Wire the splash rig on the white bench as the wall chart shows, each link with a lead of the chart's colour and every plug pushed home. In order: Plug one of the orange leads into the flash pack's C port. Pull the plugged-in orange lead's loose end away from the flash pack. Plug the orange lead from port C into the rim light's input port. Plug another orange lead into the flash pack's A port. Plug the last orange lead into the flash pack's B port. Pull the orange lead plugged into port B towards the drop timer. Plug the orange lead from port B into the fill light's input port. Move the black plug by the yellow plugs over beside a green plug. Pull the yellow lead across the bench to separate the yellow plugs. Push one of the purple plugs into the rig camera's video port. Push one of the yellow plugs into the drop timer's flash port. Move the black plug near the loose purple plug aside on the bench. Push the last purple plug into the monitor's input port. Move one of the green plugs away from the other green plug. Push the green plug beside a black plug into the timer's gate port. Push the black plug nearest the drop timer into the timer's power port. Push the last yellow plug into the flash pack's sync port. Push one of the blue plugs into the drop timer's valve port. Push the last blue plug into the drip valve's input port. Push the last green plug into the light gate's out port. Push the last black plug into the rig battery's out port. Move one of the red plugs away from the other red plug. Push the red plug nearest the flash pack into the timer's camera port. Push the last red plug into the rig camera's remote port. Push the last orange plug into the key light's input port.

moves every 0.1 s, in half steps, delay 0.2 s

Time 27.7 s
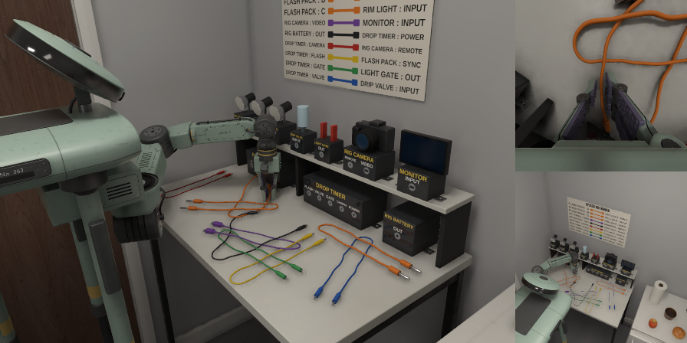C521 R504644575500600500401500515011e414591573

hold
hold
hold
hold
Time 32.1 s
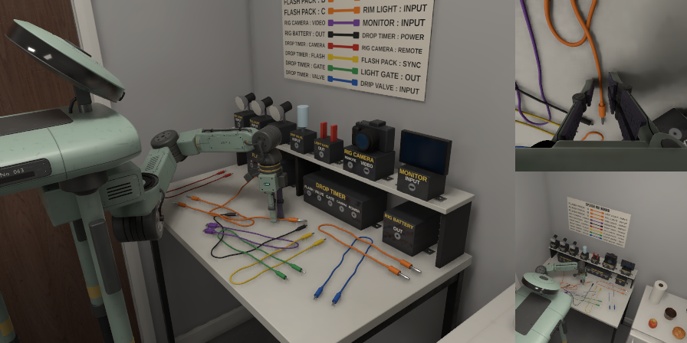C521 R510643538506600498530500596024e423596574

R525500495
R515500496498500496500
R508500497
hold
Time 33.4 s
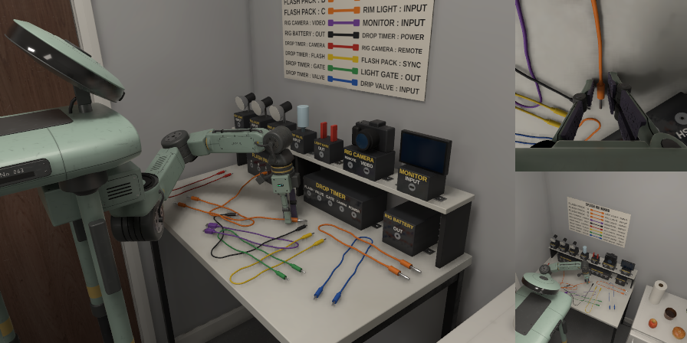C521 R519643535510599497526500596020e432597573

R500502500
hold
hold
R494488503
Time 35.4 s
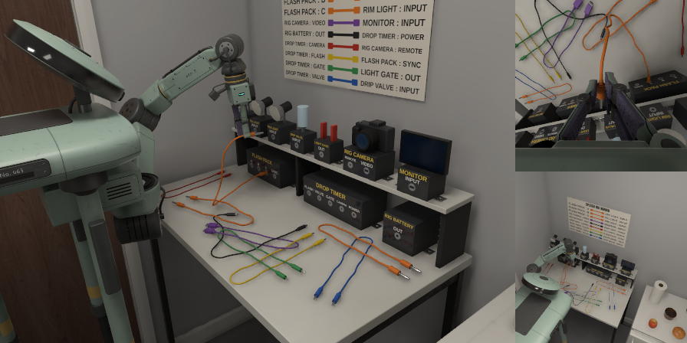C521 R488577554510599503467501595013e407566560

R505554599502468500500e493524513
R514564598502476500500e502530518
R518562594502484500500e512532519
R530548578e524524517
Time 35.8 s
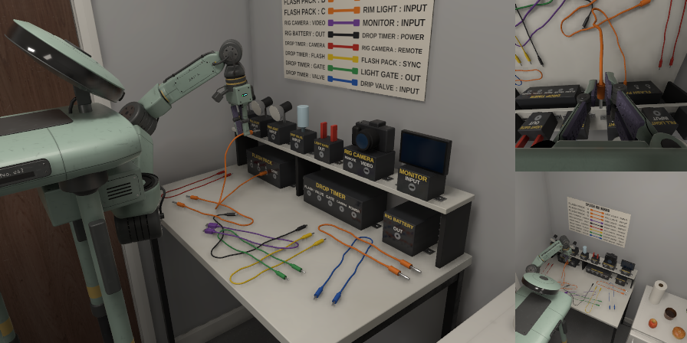C521 R487585575509599505446501584013e404570562

R538534554e535514514
R533522534
R522516518
R513512509
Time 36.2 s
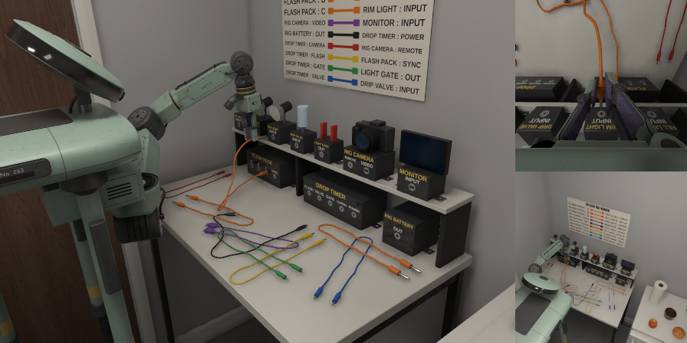C521 R493594590508600505442500581013e410574566

R508506505
hold
hold
hold
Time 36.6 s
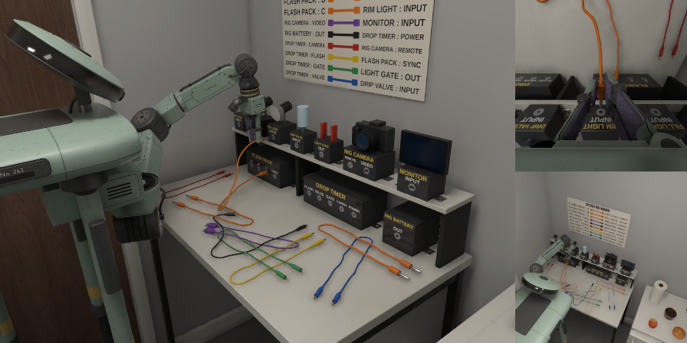C521 R496596592508599506442500581013e412576567

R502500500
R506500503500498500500
R508500505
R508500505
R507500507
R509500507
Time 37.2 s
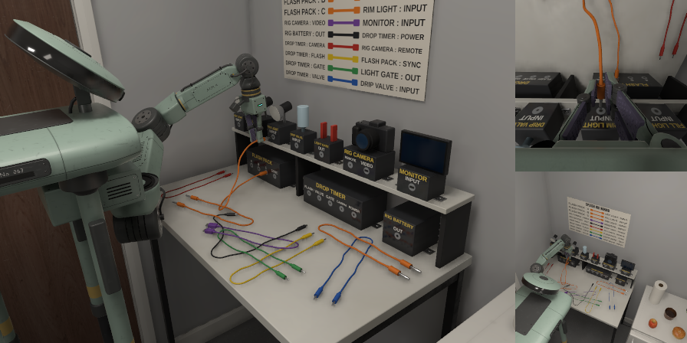C521 R497596592508599506441500581013e414576567

R509500507
R508500505
hold
hold
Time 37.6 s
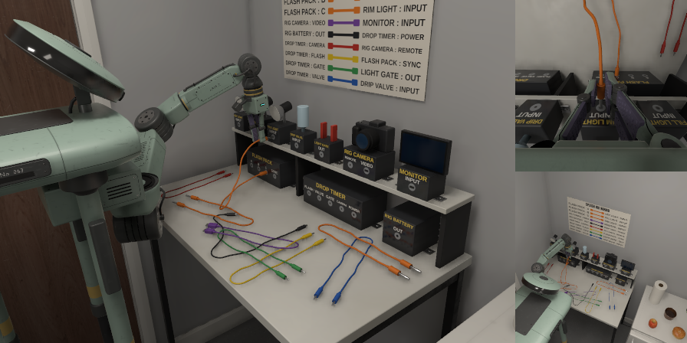C521 R499596594508599506441500581013e416576567

R506500505
R511500507
R515500510502498496500
R515500512505500492500
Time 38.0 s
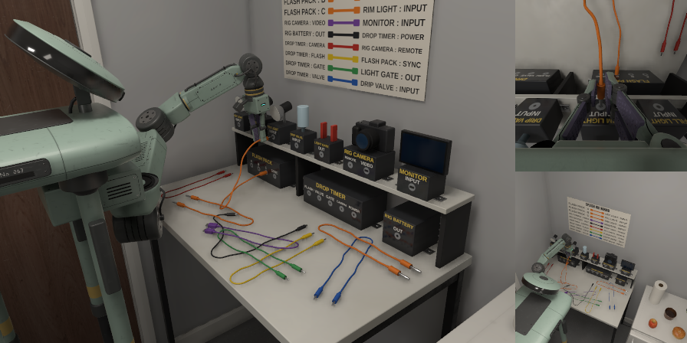C521 R499596595508599506441500581013e417576567

R517500512509500487500
R517500510512500485500e478502500
R519500514509500487500
R520502516505500490500
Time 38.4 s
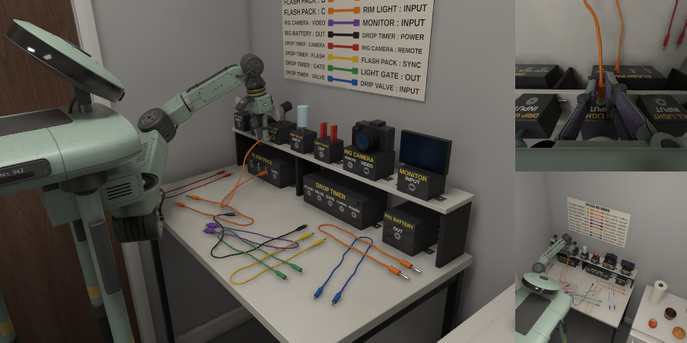C521 R502597596512599509441500581013e417577567

R515500512
hold
R504500502
R498500498502498498500
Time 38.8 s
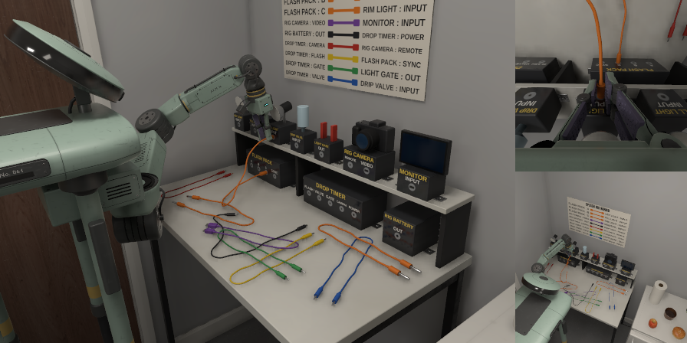C521 R504597598517598512441500581013e416577567

hold
R498500498500500500500
hold
hold
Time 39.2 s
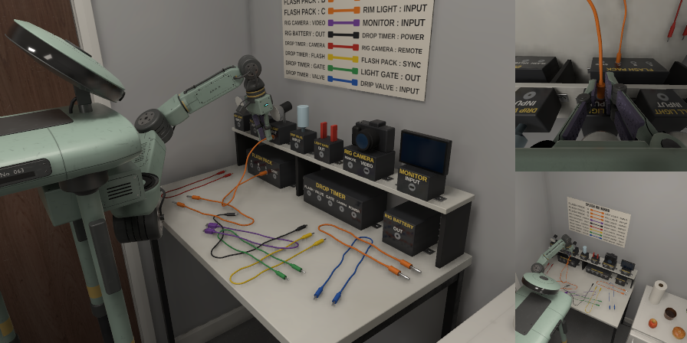C521 R504597598517598513441500580013e415577567

R498500500500500500512
R500500500
R500500500500500498500
hold
R500500500500500500500
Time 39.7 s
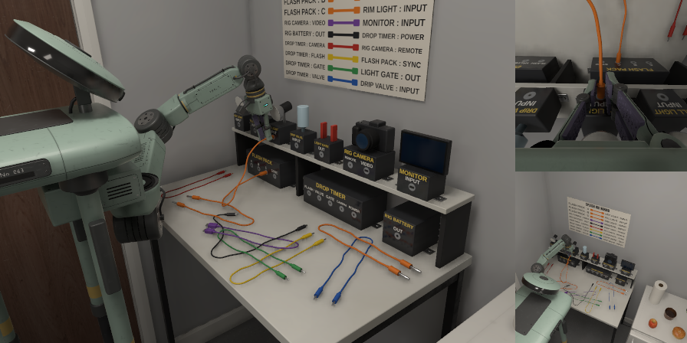C521 R504597598518598513441500580017e415577567

hold
hold
hold
R494486495
R485472490
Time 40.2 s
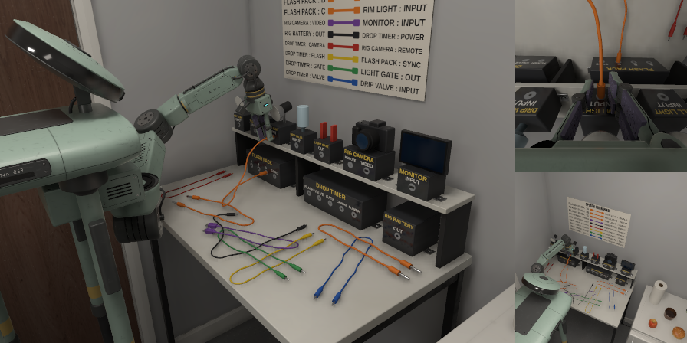C521 R504597598518597513441500581025e415577567

R464468478e469482489
R441478465500498500500e445488488
R420502459500488500500e419502487
R408528460498476502500e403512483
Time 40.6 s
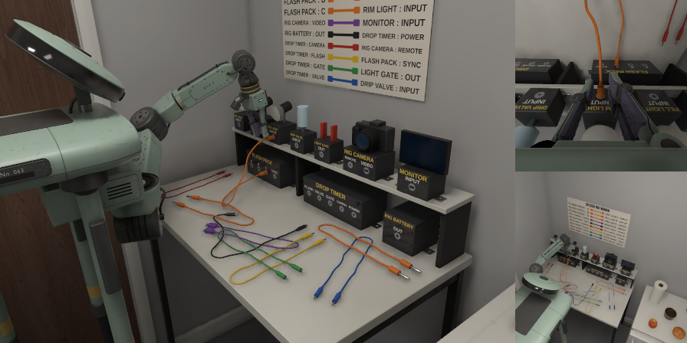C521 R498592594518597514440500580025e412575566

R400544459496454504500e400508473
R400548459494432503500e408512472
R400550459494424503500e417512469
R403552463494422503500e420504459
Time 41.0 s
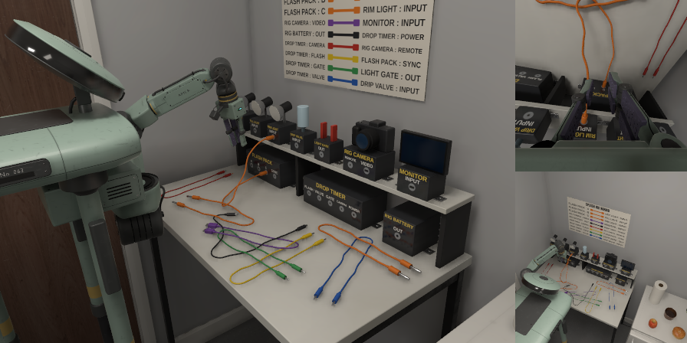C521 R478598585513598517421500562025e392576562

R403556463494420503500e421500451
R402558461492420501500e422500443
R405560464492420501500
R409564464492420499500e431520448
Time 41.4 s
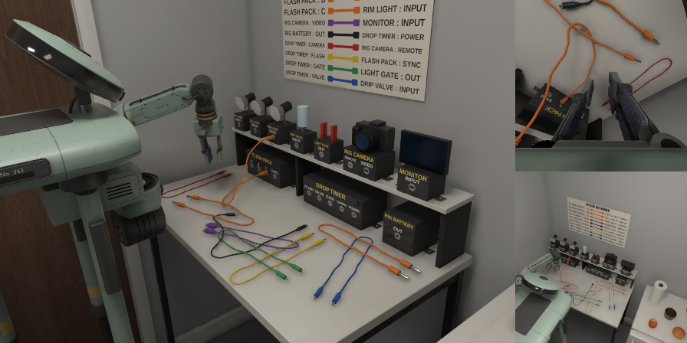C521 R457609577502598518400501507025e373578553

R415570467492420499500
R425576470494422499500
R444574476494428499500
R466564484496438498500
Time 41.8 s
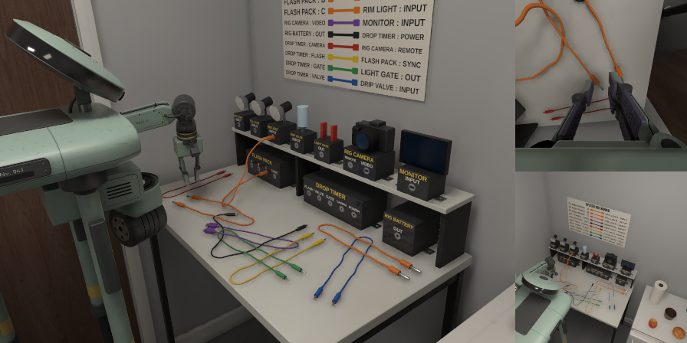C521 R437624569494599512414501449025e357581541

R485546494498460498500
R496530498498484500500e497498494
R500516500498496500500e500498498
R500506500
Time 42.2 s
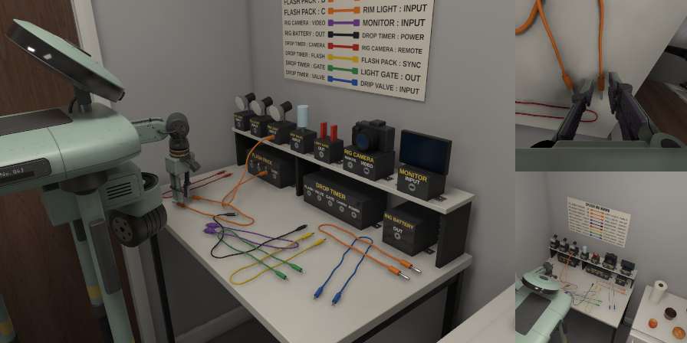C521 R431636566492599507439500420025e351584533

hold
hold
hold
R502508502
R502514502
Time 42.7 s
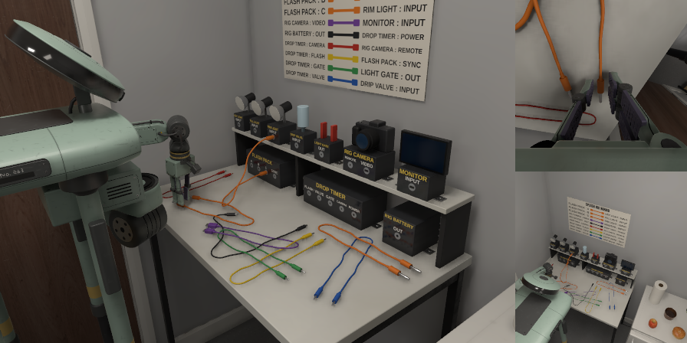C521 R431638566492599506440500420025e350583533

R500516500
R500514498
R500514500
R500516500500500500475
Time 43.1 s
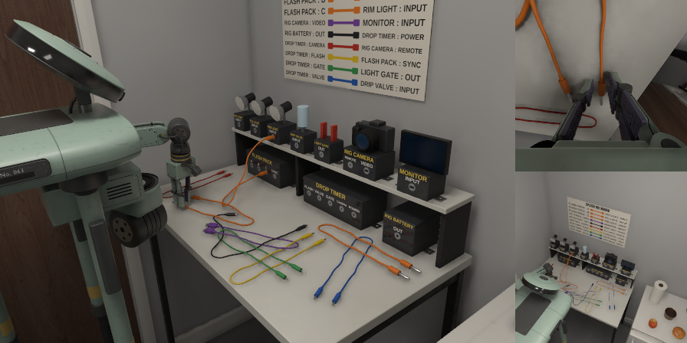C521 R431640566492599506440500420025e350584534

R500510500
R500504500
hold
hold
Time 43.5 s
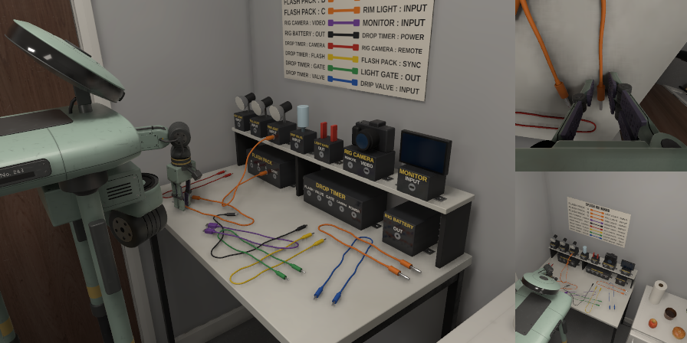C521 R431643566492599506440500420021e350586534

hold
hold
R500484500
R500466500500502500500
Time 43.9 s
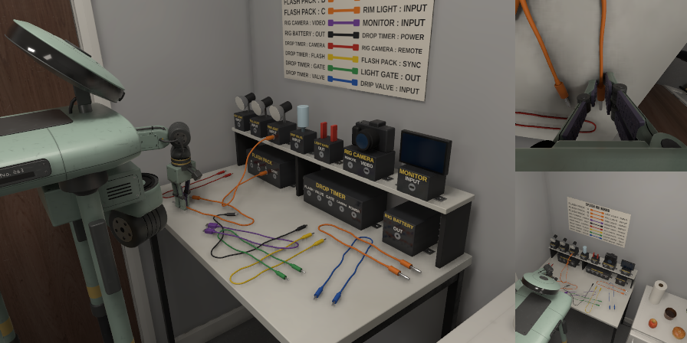C521 R431643566492599506440500420013e350586534

R502442502500514500500
R503424506500532500500
R512410517500550500500e517486514
R523404533500564502500e529486531
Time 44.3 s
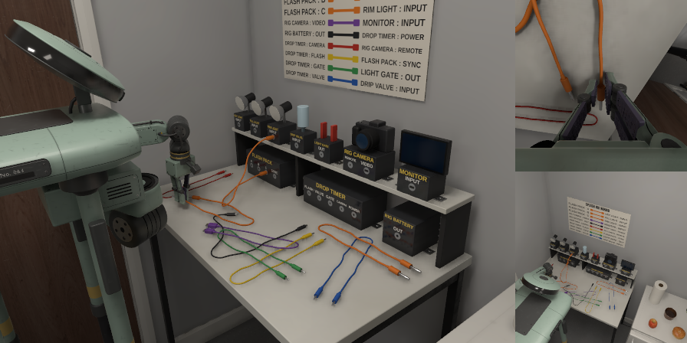C521 R431636566492599507436500423012e351584534

R538420556500572502500e545494553
R550448576500574500500e555506566
R557482587502572500500e559516569
R562504593502572500500e558504557
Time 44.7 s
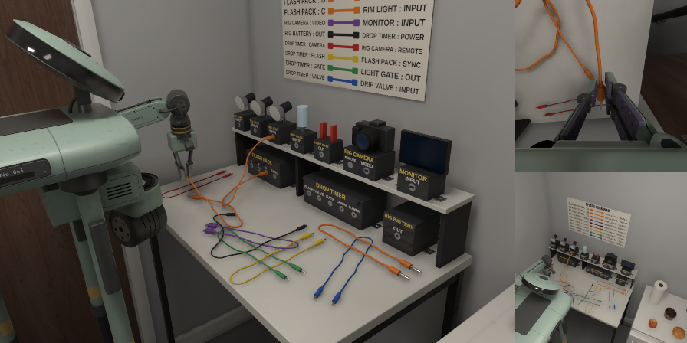C521 R436617574496600509409500458012e357582540

R564522593502572500500e557508550
R561532589504572500500e557526552
R561538591504572498500e558540555
R559538589502570498500e561540551
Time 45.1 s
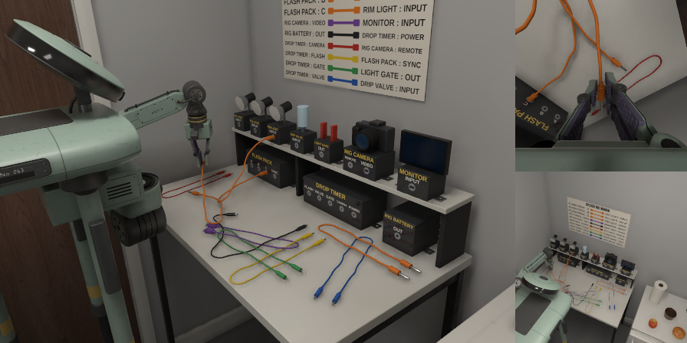C521 R449616593501600509401500511012e370584554

R561542587502572500500e567538548
R562544581504568500500e570534542
R556546562504552498500e559532533
R546546543502536498500e546526523
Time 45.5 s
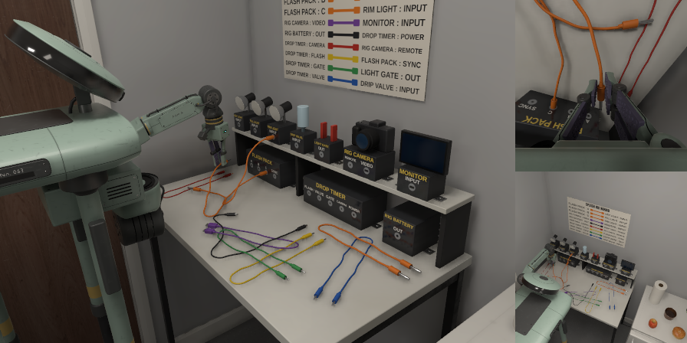C521 R462624612506600507421501561012e384592565

R531534526502518500500
R519522514502506500500
R511512507
R506506505
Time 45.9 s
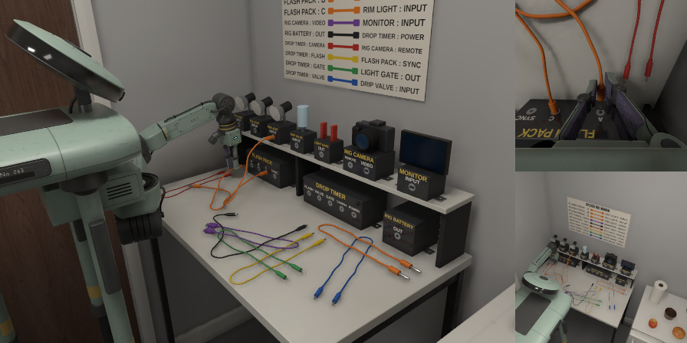C521 R472633622508600505441501581012e395597570

R502502502
hold
hold
R504502502500498500500
R508502505
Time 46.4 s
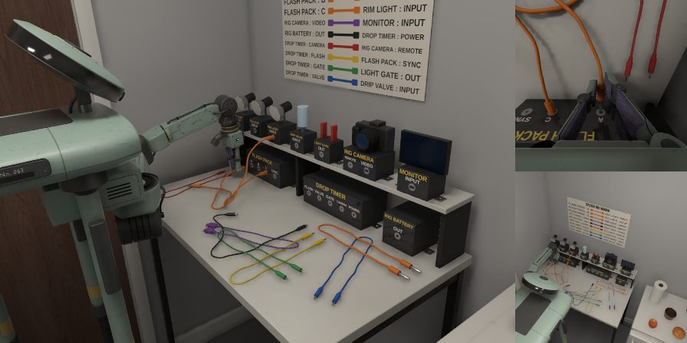C521 R473635624509599506442500581012e396598571

R509500507
R509500507
R511500507
R515500510
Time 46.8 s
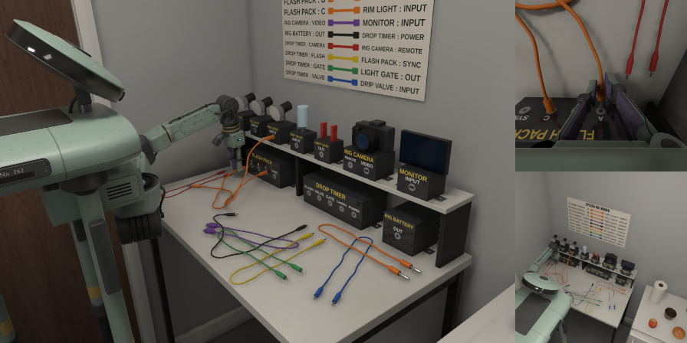C521 R475635625508599506441500581012e398598572

R517500512
R517500512502500498500
R519502512507500493500
R517500512511500487500
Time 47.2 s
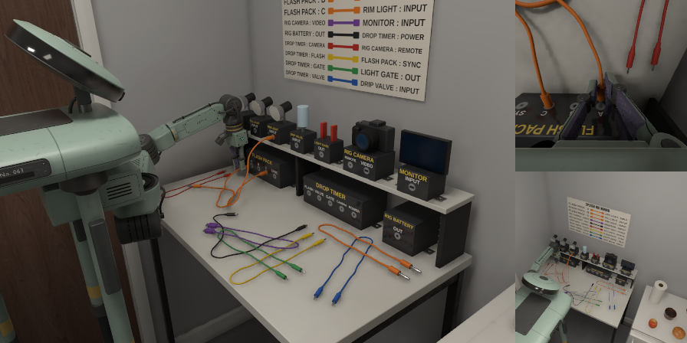C521 R477635626508600506441500581012e401598572

R522500517511500487500
R524502517507500489500
R519502514505500492500
R511502507
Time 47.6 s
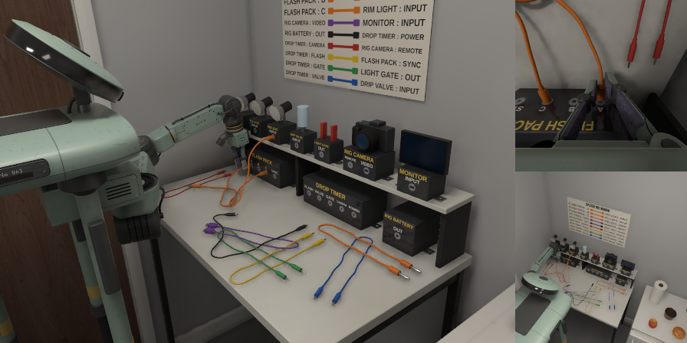C521 R479635628513599510441500581012e400600572

R504502502504500498500e492496497
R500500500502500498500e490494497
R498500498
hold
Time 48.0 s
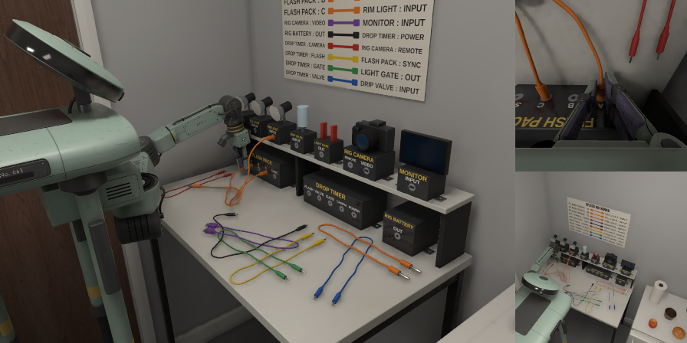C521 R481635629515598511441500580012e400600572

hold
R500500500500500500513
R500500500500500498500
hold
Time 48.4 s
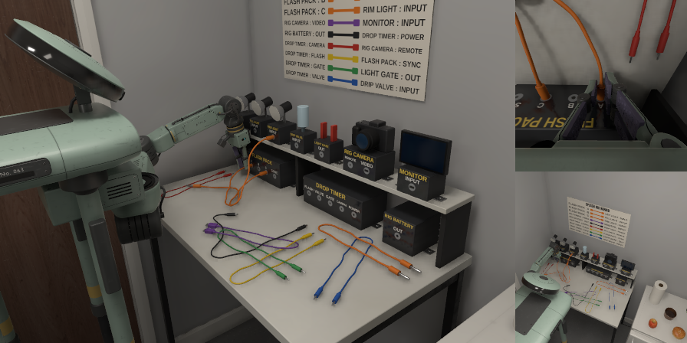C521 R481635629515598512440499580012e400600572

hold
hold
hold
hold
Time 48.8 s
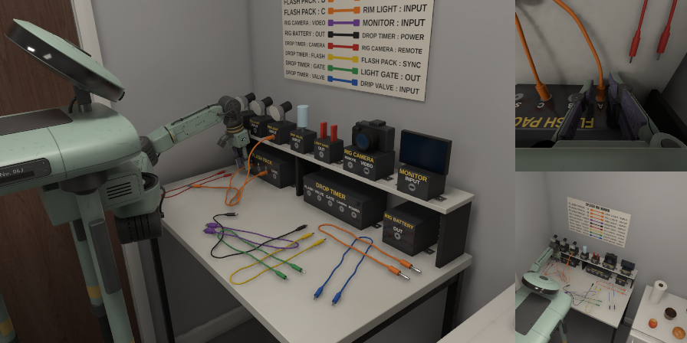C521 R480635629516598512440500580025e399600572

R494488495
R485472490
R472454479
R457442467e460470482
R440428457e448462474
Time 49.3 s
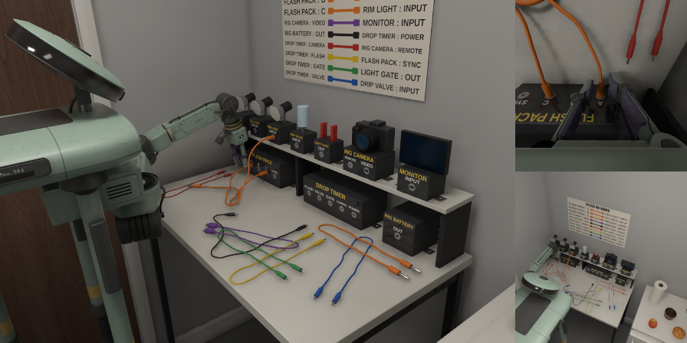C521 R478631627516598512440500580026e398599572

R433418447500502500500e441462467
R450422426498508500500
R476434407498516502500
R509454394498524504500e487478487
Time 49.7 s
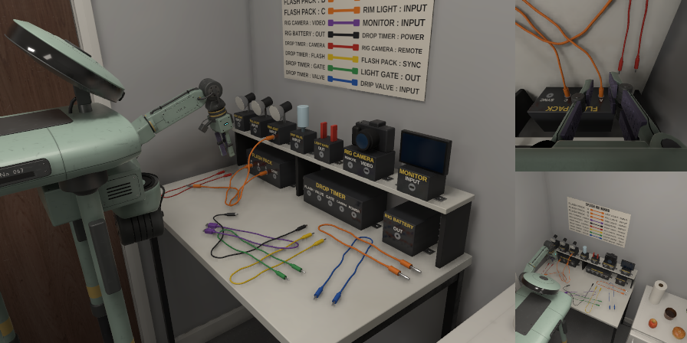C521 R466615617517598513441499581026e387592566

R540476388495532506500e510484499
R562494390495534506500e529486509
R576502394497536506500e545488515
R582508396500536504500e556492520
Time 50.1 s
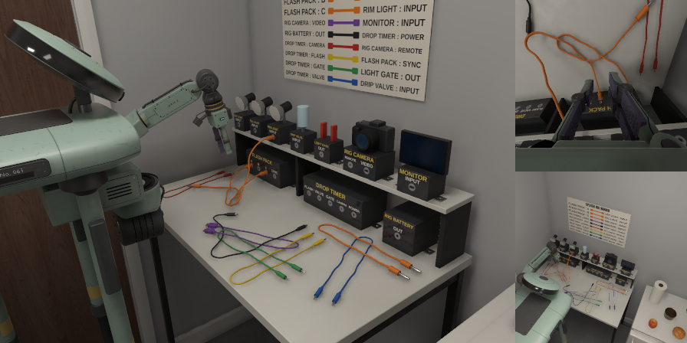C521 R469606594516598508458499591026e383587563

R583512400500536504500e564492521
R583514404500534504500e572488518
R585516401500534504500e583488517
R583514402502534504500e587488513
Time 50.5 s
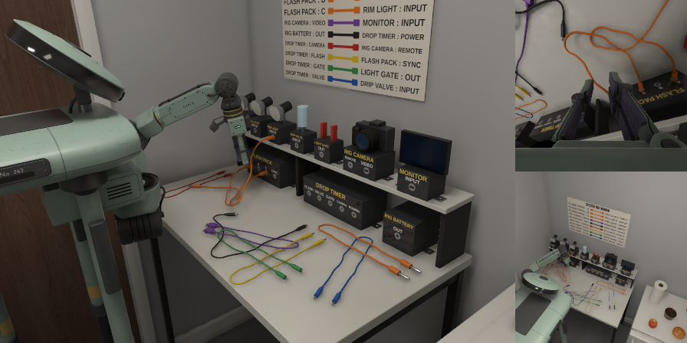C521 R487608571514599505484498599026e394585566

R585514403502536502500e594486508
R583514404504536502500e597484500
R583514402504536502500e603484495
R583514404506534503500e604486487
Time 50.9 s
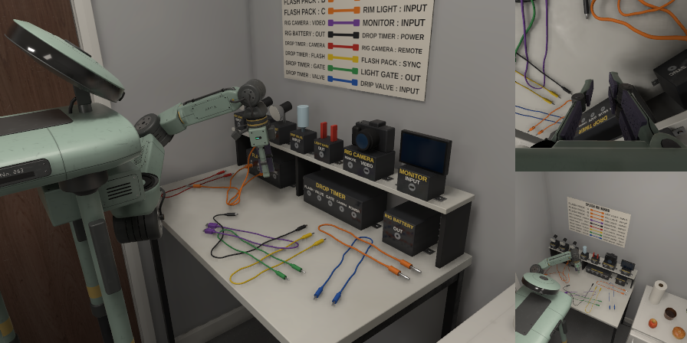C521 R505611550512599503510496599026e413581569

R585514403506534501500e609488480
R583514404506534501500e607490473
R581514406506532501500e606492465
R583514404506534499500e605496457
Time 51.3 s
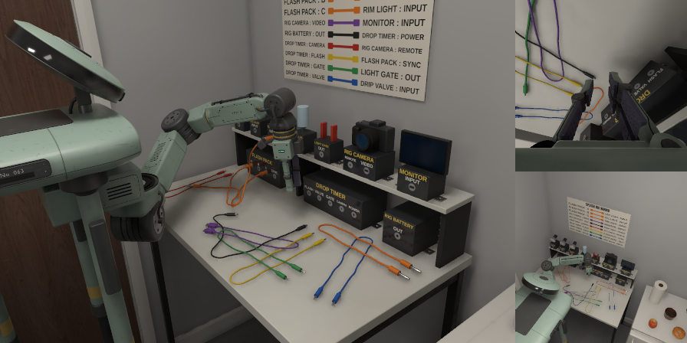C521 R524614529510599505536492593026e437578566

R585514403504534498500e604498449
R583512406504534498500e601502443
R583514404504534498500e597506436
R587516405504534498500e596510428
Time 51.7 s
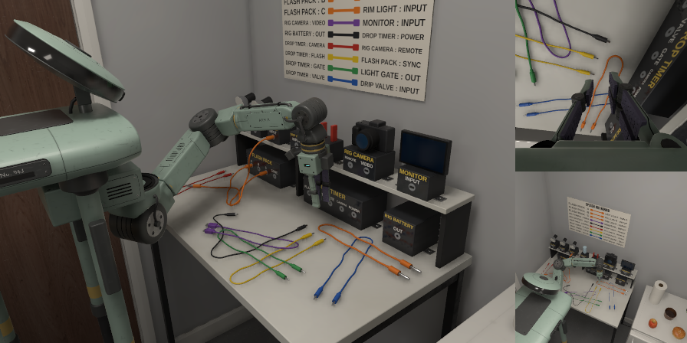C521 R542617508510599506558489581025e461576556

R586518409504532498500e589514423
R588522411504528498500e586518415
R592530415502522498500e580524410
R596544430500512498500e572532411
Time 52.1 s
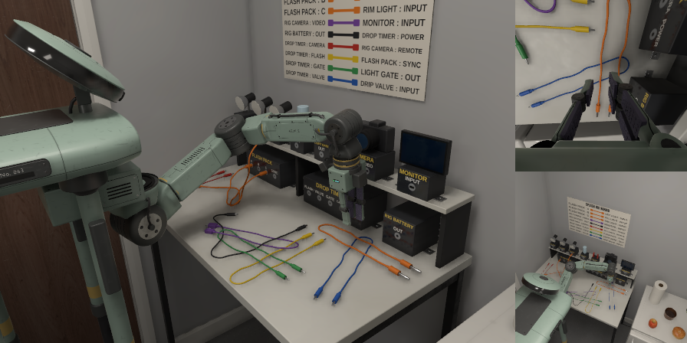C521 R560621487511599507576487563026e482578541

R596554446500504498500e562538414
R577556472
R555550498
R535536512
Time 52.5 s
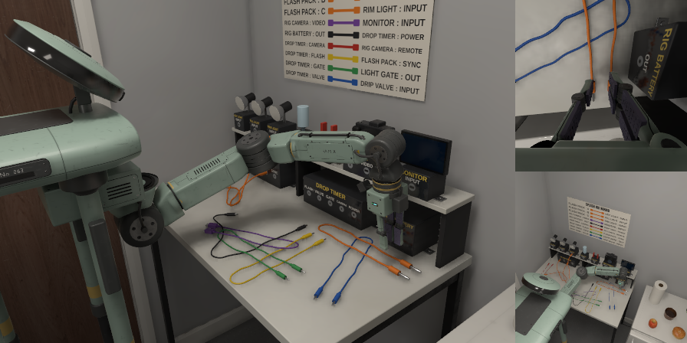C521 R580631473511599507581487557026e498585520

R521524514
R509514509
R505508507
hold
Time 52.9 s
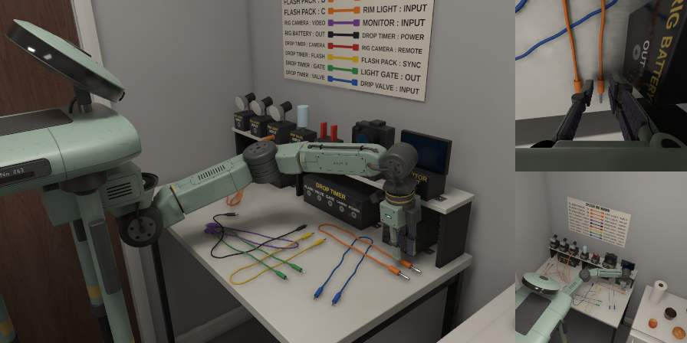C521 R587638474512599507581486557026e502590515

hold
hold
R500506502
R500512504
R500516504
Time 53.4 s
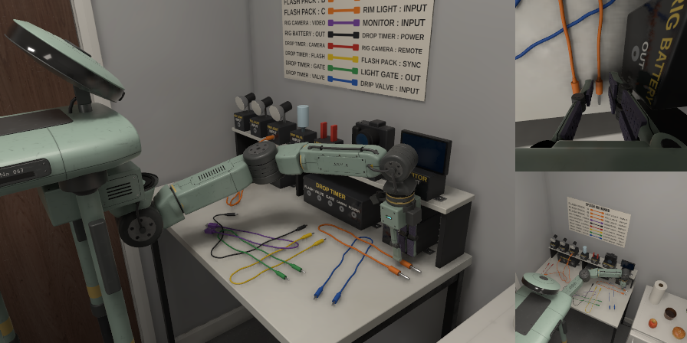C521 R587638474512599507581486557026e502591515

R500516502
R500514500
R500514500500500500475
R500510500
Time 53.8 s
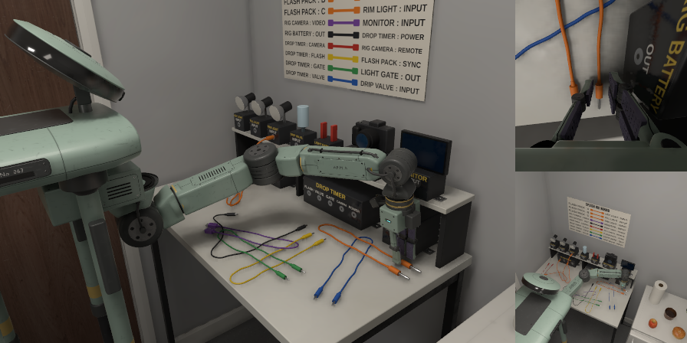C521 R587641475512599507581486557026e502593516

hold
R500500500
hold
hold
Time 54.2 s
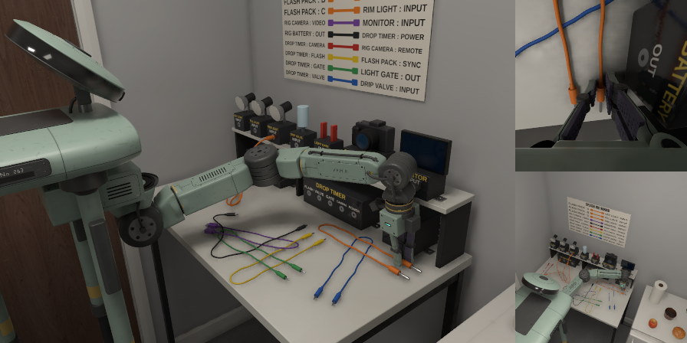C521 R587643475512599507581486557014e502594517

R496486502
R492468503e492478503
R483442504e488464503
R477422504e486460502
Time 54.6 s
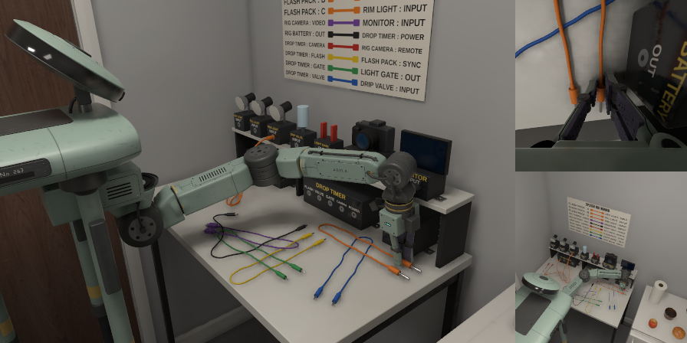C521 R587642475512599507581486557013e502593517

R473402505e484454500
R471390509e480446496
R467384510e477444493
R462384514e474446495
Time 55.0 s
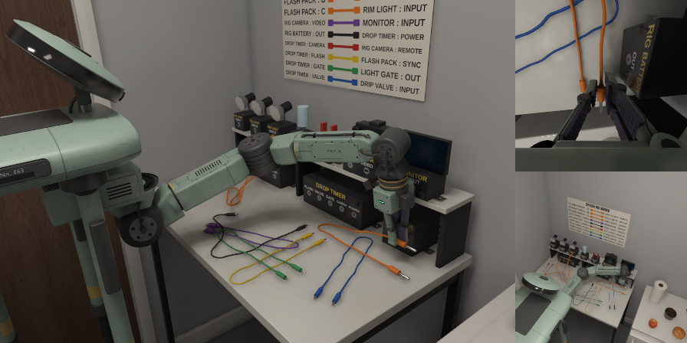C521 R582626476513599507581485557012e499584518

R455390525e470448503
R450396537e464452514
R442406550e457456527
R435416561e449460541
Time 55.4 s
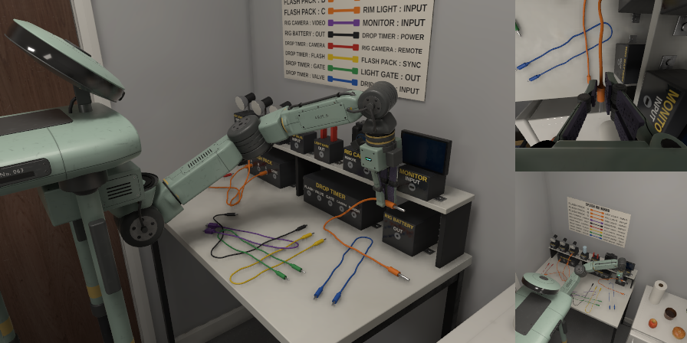C521 R574600480513599507581486557012e493572518

R430436575500500502500e446474554
R429452583e445488564
R424468592e438496574
R423480596e430500575
